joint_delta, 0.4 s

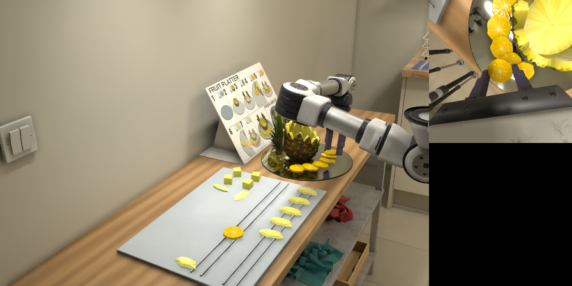R joints -5 105 94 107 75 96 -156, 565 -306 60, 1 25 -97, 83 -54 -13, 50. Torso joints 608. Base. Camera 128 1129 718, 50 -78 -39, -85 -52 -4

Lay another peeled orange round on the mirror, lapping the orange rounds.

R615479536303507518555498 B500500500
